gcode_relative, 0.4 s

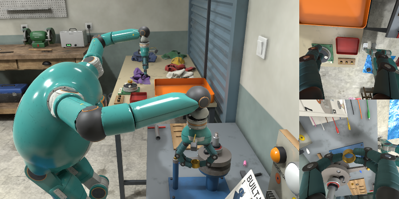R 529 -437 200, 1 0 -100, -98 21 -1, 21, tips 0 -21 129, 12 17 131, -12 17 131. L 362 499 252, 1 0 -100, 0 -100 0, 126, tips 0 75 145, 12 -74 147, -12 -74 147. Base. Camera 392 -1140 726, -1 92 -38, 100 0 -2

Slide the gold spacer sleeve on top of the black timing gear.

T1 G91 G1 X44.6 Y78.8 Z50.3 A0.3 B0.0 C1.3 S5.9
